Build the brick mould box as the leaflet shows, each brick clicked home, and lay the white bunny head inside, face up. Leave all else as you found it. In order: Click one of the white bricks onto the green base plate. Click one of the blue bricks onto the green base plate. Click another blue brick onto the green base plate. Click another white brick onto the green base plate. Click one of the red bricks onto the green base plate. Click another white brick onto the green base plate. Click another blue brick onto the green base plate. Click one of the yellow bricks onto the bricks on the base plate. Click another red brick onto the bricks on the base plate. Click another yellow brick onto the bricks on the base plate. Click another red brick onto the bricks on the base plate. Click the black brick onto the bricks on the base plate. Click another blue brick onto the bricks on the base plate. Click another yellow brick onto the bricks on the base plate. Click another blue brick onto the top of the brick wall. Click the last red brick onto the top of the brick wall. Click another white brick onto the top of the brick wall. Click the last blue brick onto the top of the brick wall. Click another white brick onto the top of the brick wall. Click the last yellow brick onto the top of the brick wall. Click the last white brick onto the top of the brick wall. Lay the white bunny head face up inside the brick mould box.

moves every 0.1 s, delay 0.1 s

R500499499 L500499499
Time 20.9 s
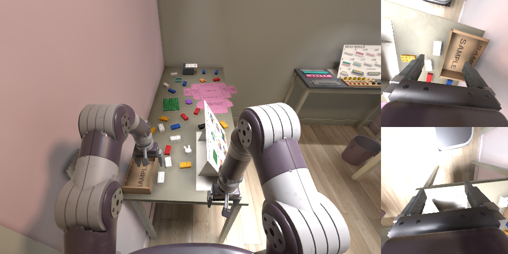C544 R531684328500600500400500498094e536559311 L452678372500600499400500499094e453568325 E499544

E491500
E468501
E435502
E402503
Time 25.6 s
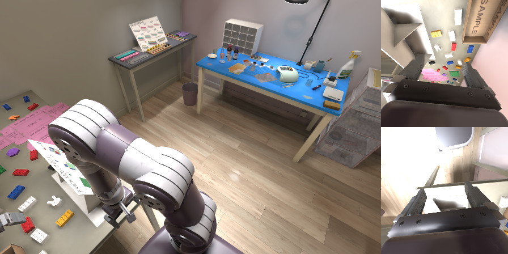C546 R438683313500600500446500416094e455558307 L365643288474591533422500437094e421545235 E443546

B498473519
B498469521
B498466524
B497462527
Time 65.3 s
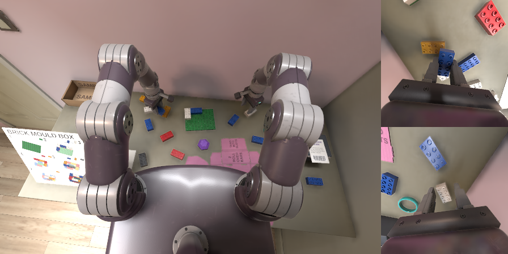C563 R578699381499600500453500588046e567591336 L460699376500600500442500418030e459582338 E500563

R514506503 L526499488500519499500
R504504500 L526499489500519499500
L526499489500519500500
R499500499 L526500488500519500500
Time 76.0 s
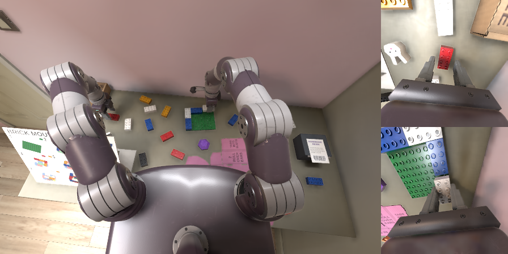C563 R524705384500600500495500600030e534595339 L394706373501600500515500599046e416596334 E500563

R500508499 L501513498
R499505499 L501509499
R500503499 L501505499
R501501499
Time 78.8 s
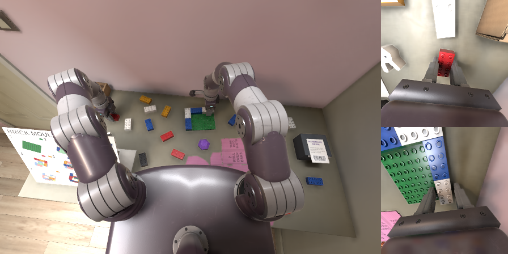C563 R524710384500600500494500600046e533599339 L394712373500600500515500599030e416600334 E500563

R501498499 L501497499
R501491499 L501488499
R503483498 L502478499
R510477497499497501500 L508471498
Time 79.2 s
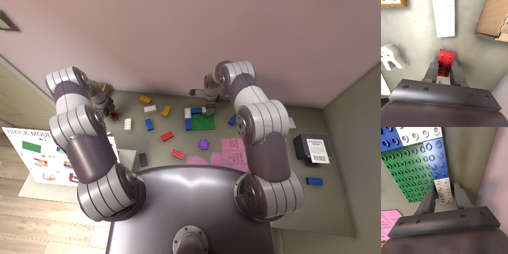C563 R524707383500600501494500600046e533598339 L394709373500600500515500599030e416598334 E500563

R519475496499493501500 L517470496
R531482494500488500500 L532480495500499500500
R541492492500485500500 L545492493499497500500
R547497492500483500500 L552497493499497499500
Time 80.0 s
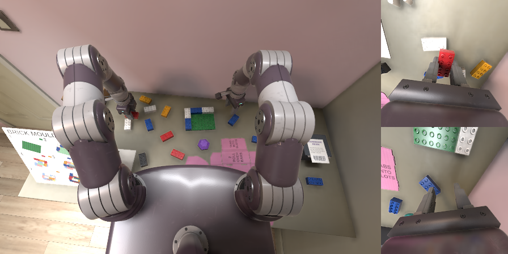C563 R555699379500600500455499590046e551586336 L427699369500600500509500600030e434581334 E500563

R548500491500481500500 L556500492500497500500
R549500492500482500500 L556500492500497499500
R548499491500482499500 L556499493500498499500
R547499491500482499500 L556500492500498499500
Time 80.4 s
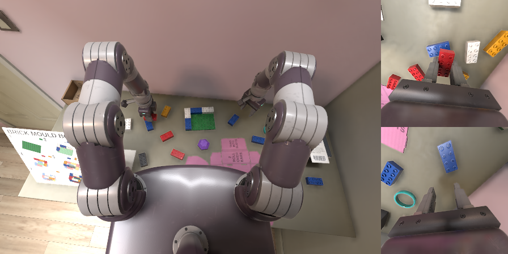C563 R576699375499600501432499574046e564586334 L451699366499600500505500600030e450578335 E500563

R547500491500482499500 L555500492500497499500
R548500491500481499500 L555499492500497499500
R548499491500482499500 L555499492500497499500
R547499492500482499500 L556500492500497499500
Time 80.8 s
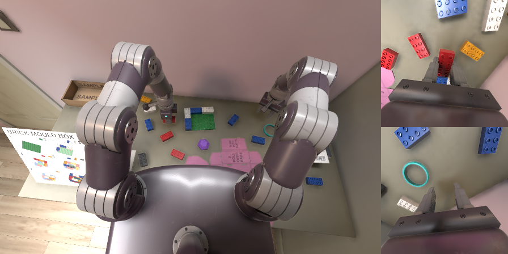C563 R597699371499600500414499552046e576588331 L475699363499600501501499600030e467578333 E500563

R547499492500482499500 L556500492500497499500
R547499492500482499500 L553501492499497499500
R546499492500482499500 L549502493499497499500
R543501492500483499500 L538505495
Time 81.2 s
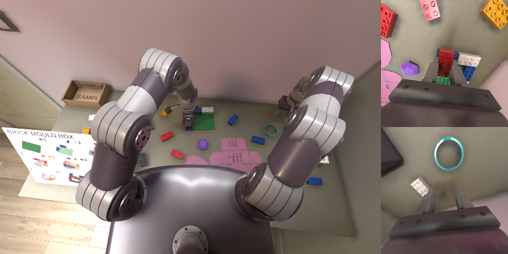C563 R620699368499600500403499523046e591594326 L501700359499600500495500600030e485581328 E500563

R538503492500485499500 L525506497500499498500
R527504495500489499500 L512506498
R515505497500493499500 L503505499
R506504498
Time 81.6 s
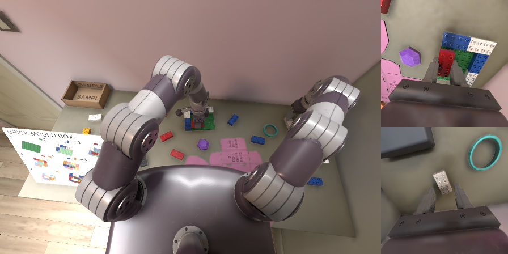C563 R632701366500600500400500507046e596600324 L508702359500600500495500600030e489584327 E500563

R501502499
R499501499
hold
hold
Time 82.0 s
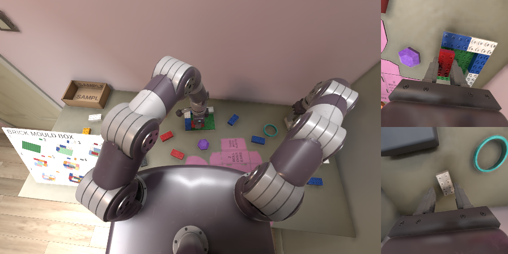C563 R633702365500600500400500505046e597602323 L508702359500600500495500600030e489585328 E500563

hold
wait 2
R497498499 L497500499
hold
Le503498502
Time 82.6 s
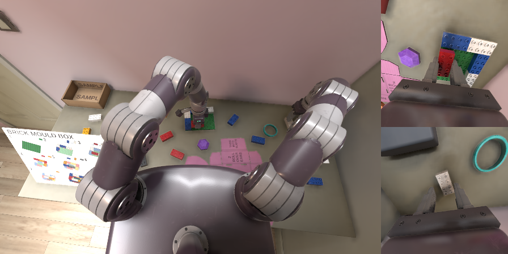C563 R633702365500600500400500505046e597602324 L507703359500600500495500600030e489585328 E500563

hold
hold
hold
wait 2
R499499499501498500500 L500502499
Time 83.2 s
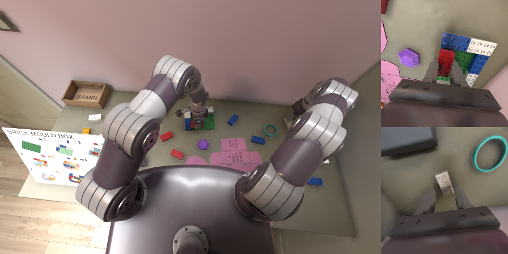C563 R633702365500600500400500505046e597602324 L507703359500600500495500600030e489584328 E500563

R498500498501495500500 L501505499
R497503497500491500500 L500507499
R497507497500488500500 L499508499501500500500
R498511498500491500500 L498509500
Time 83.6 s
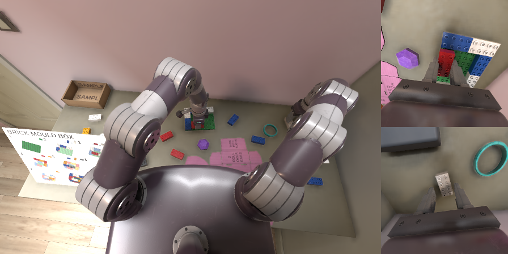C563 R632704365500600500400500495046e597602323 L508705359500600500495500600030e490586329 E500563

R499513498 L498507500
R499512499500499500500 L498505499
R499510499 L498503498
R499505499 L499502499
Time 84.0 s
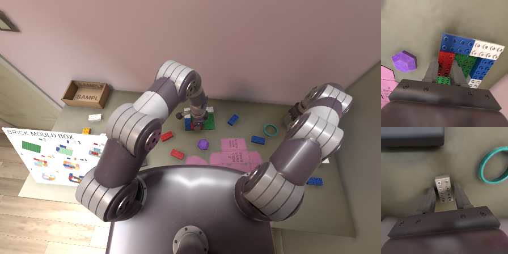C563 R632710364500600500401500489046e597607324 L507709359500600500495500600030e490589329 E500563

R499501499501500500460 L499502499
R499499499500500500460 L499503499
R499499499500500500469 L499506499
R499499500 L499510499
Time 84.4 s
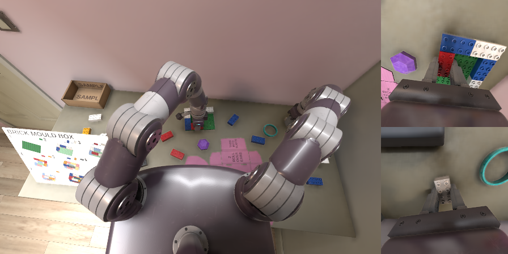C563 R632711365500600500401500489031e597609324 L507710359500600501495499600030e490590330 E500563

L499514499
L499515499499500502500
L499513499499500503500
L499512499500500499500
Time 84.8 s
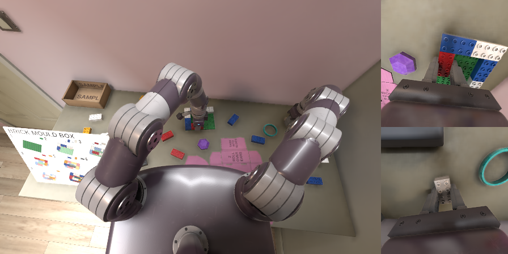C563 R633711365500600500401500489030e598609325 L508711360499600500495500600030e491592331 E500563

L499511499500500496500
L499506499500500497500
L499501499500500500500
L499500499
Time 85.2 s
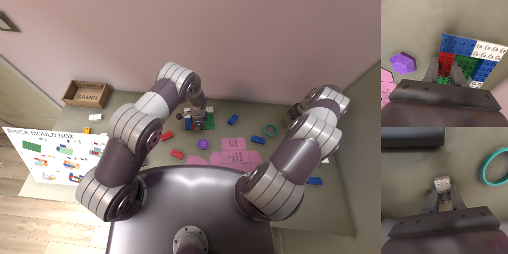C563 R632711365500600500401500489030e597609324 L507710360501600500495500600030e490591331 E500563

hold
hold
hold
hold
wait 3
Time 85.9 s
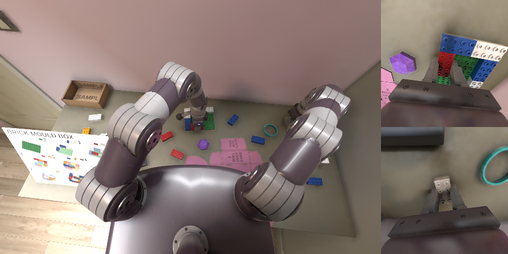C563 R632711365500600500401500489030e597609324 L507710359501600500495500600030e490591330 E500563

hold
hold
L499500499500500501516
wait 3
R499496499 L499496499
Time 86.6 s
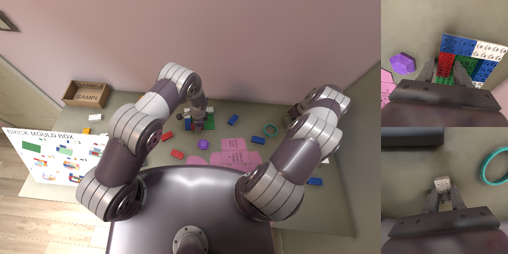C563 R632711365499600500401500489030e597609324 L507711359500600500495500600046e490591330 E500563

R499486499 L498488499
R497476499 L497479500500498500500
R492470498500497500500 L493473502500495499500
R483471497500493500500 L488474505500491499500
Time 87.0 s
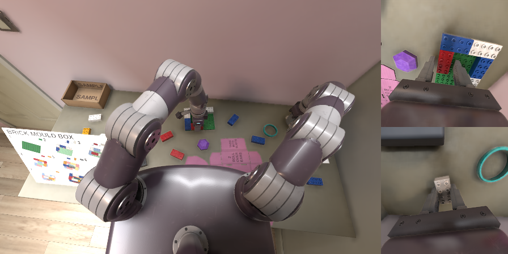C563 R631704364500600501401500489030e596600323 L507704359500600500493500600046e488584328 E500563

R470481497499489500500 L481484509500487500500
R460493498499485500500 L477494512500483501500
R454498498500482500500 L475498513500481500500
R452499497500481501500 L475499513500481500500
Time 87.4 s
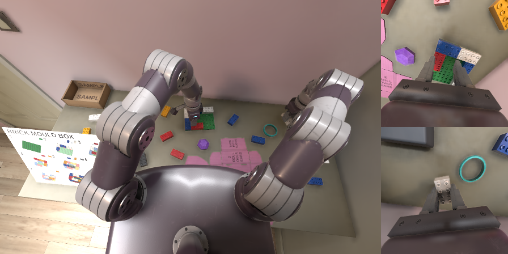C563 R618698364501600500405501470030e588589325 L499699364500600500471500596046e482581331 E500563

R452499496500481501500 L474499512500481500500
R452499497500481501500 L474499512500481500500
R451498497500480500500 L474499513500481500500
R451498497500480500500 L475500513500481500500
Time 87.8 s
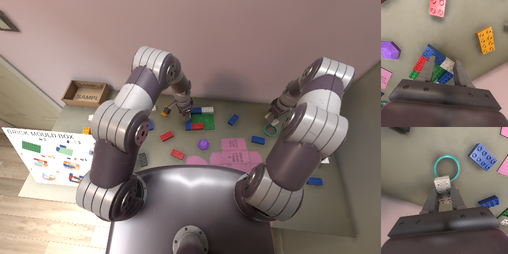C563 R600698363500600500415500447030e580584327 L489698369500600500448500585046e477582333 E500563

R452499497500481501500 L475500513501481500500
R452500497500481501500 L475499513501481501500
R452499497500481501500 L475498513500481501500
R452499497500481501500 L475499512500481500500
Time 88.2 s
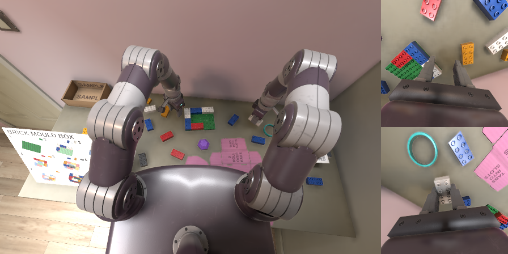C563 R579698362500600500434500424030e568580329 L479699375500600500425500567046e470583336 E500563

R452499497500481501500 L476502512500482500500
R451499497500481500500 L479503511500485500500
R452499498500481500500 L485505507501489500500
R452499498500481501500 L491506503501493500500
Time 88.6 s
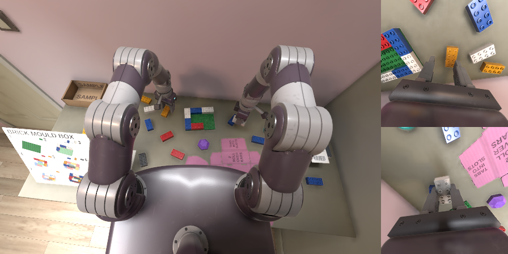C563 R558698361501600500459500409030e555578330 L469700380500600500410500545046e463586339 E500563

R452500497500481501500 L496505501
R453500497500481501500 L499503500
R455502498500482501500
R460504498500484501500
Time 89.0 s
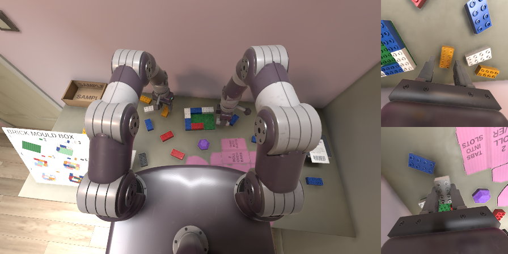C563 R538698360501600500487500401030e541577330 L466702382500600500408500539046e462588340 E500563

R472505499500489501500
R483506499500493501500
R493505500
R498503500
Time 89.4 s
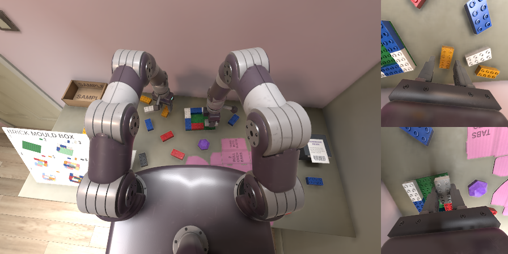C563 R525700360500600500505500400030e532580330 L466702382500600500408500539046e462588340 E500563

hold
hold
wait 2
R501500499 L501499499
R502500499
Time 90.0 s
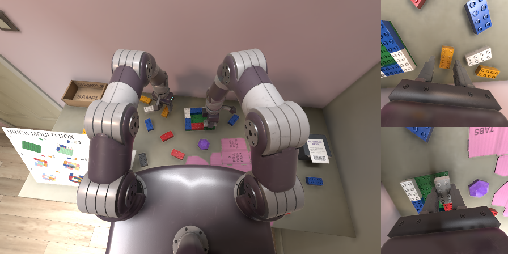C563 R524701360500600500505500400030e532581330 L466702382500600500408500539046e462588340 E500563

L501499499
hold
hold
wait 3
R500503499
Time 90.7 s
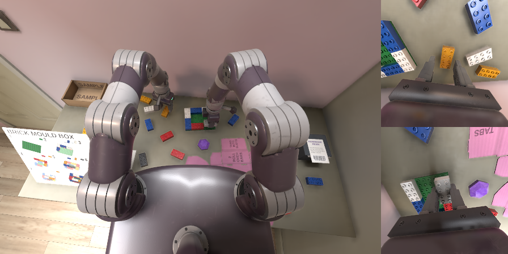C563 R525701360500600500505500400030e532581330 L467702381500600500408500539046e462588340 E500563

R501507499
R501509500
R500509500501499500500
R499508499
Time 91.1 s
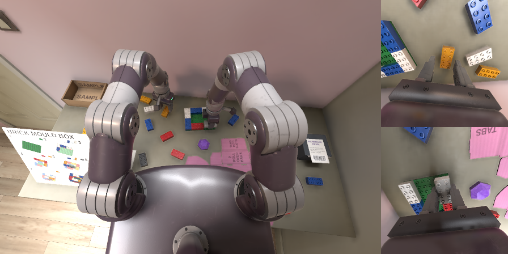C563 R525704360500600500505500400030e532583331 L467702381500600500408500539046e462588340 E500563

R499507498
R499505499
R499503499
R500502499
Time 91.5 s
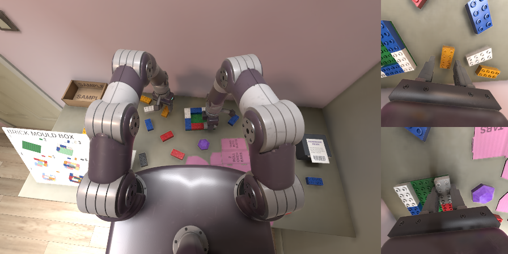C563 R525708360500600500506500400030e531587332 L467702381500600500408500539046e462588340 E500563

R500502499
R500504499
R500507499
R500511499
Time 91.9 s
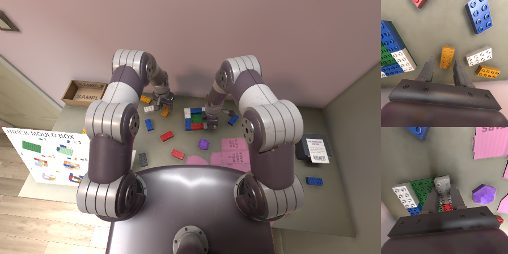C563 R524709360500600500506500400030e531587333 L467702382500600500408500539046e462588340 E500563

R500515499
R500514499499500502500
R500513499500500503500
R500513499500500500500
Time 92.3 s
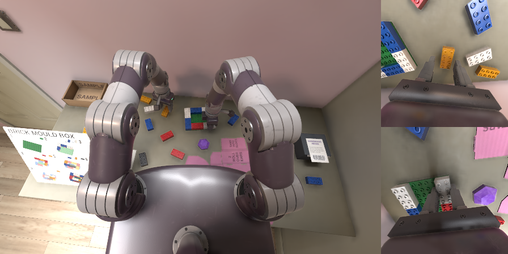C563 R525710361500600500506500400031e532589334 L467702382500600500408500539046e462589341 E500563

R500512499500500496500
R500507499500500498500
R500502499500500500500
R500501499500500501500
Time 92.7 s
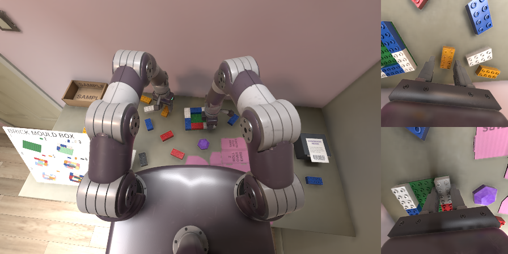C563 R524709361501600500506500400031e530588334 L467702382500600500408500539046e462588341 E500563

hold
hold
hold
R500501499500500501516
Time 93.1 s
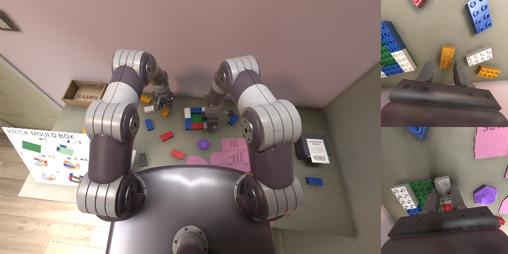C563 R525709360501600500506500400030e531588333 L467702382500600500408500539046e462588340 E500563

hold
R500500499
hold
R500497499 L500499499
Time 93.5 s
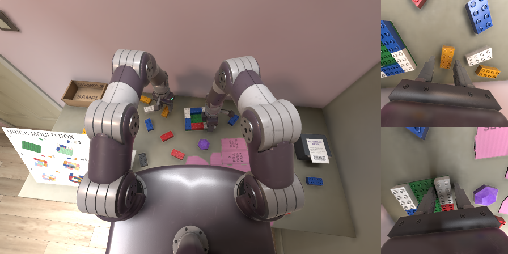C563 R524710360500600500506500400046e531588333 L467702381500600500408500539046e462588340 E500563

R501489498500501500500
R503480498500502500500
R508469496500506500500
R513463494500510500500
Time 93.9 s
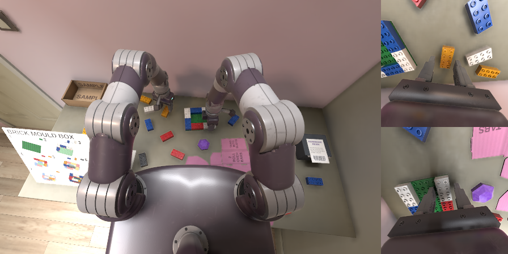C563 R525705359500600500504500400046e532584332 L467702381500600500408500539046e462588340 E500563

R519467491500514500500
R524476489500517500500
R525487488499519500500
R525496488499519500500
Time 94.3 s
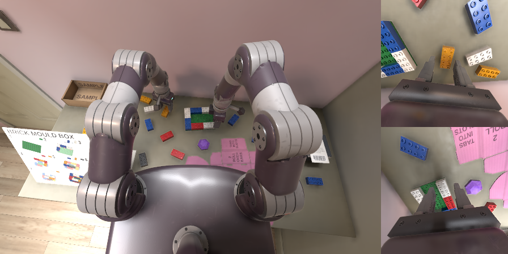C563 R534691356500600501481501402046e540570326 L467702382500600500408500539046e462588340 E500563

R525499488500519500500
R525500488500519499500
R525500487499519499500
R524499487500519500500
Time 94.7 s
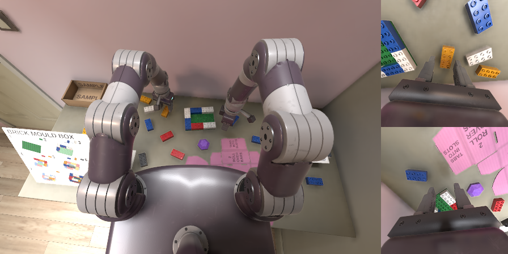C563 R544691352500600501457500410046e545569324 L467702382500600500408500539046e462588340 E500563

R524499488500519500500
R524499488500519499500
R524500486500519499500
R524500486500519500500
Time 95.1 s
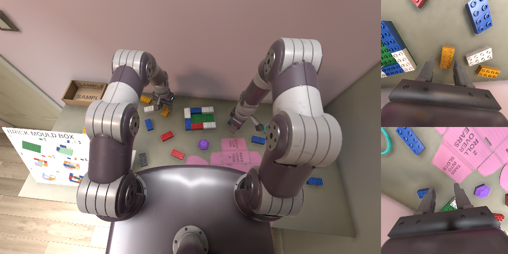C563 R554691347500600501432500426046e553568323 L467702382500600500408500539046e462588340 E500563

R524499487500518500500
R524499486499518499500
R523499486499519499500
R523499486500519500500
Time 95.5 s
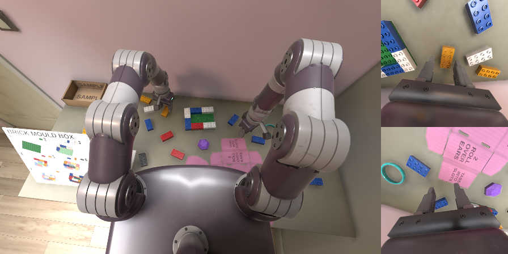C563 R565691341500600500414500448046e561567320 L467702382500600500408500539046e462588340 E500563

R523499486500518500500
R523499486500518499500
R523500486500519499500
R523500486500519500500
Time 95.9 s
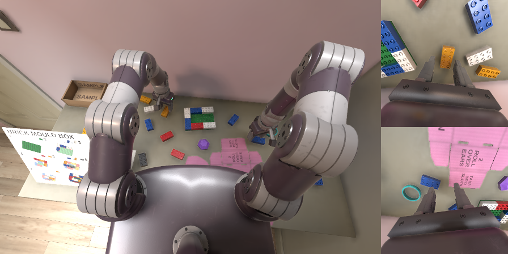C563 R577691334500600500402500478046e570566316 L467702382500600500408500539046e462588340 E500563

R523499485500519500500
R523499485500519499500
R522499484499518499500
R522499484499518500500
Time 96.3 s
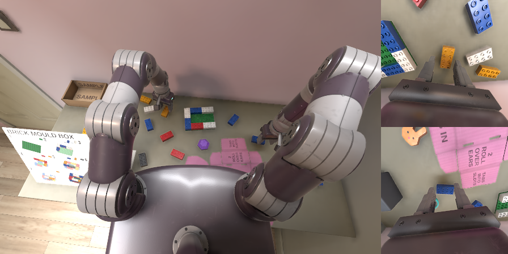C563 R586691329500600501400500504046e576566312 L467702382500600500408500539046e462588340 E500563

R522499485500519500500
R522499485500519499500
R522499484500519499500
R522499484500518500500
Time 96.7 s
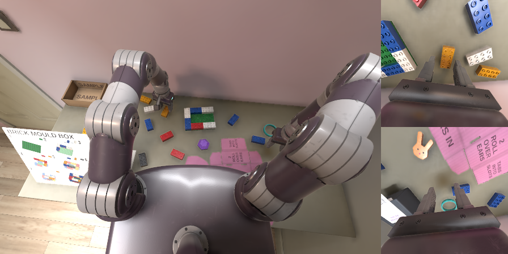C563 R596691323500600500405499532046e584567307 L466702382500600500408500539046e462588340 E500563

R522499484500518500500
R521499483500519499500
R521499483499519499500
R521499484499519500500
